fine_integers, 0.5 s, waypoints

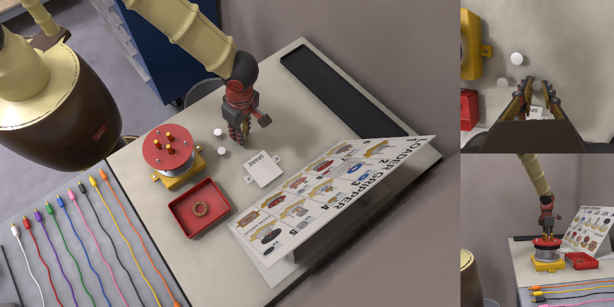R 663 166 34, 0 0 -100, 25 97 0, 23. Base. Camera 851 -189 784, -23 35 -91, 89 45 -5
66282,16576,3400,3983,31114,-31,2259,0,0,0

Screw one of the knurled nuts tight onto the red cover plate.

65673,15722,11392,4422,31028,-39,32,2,7,0
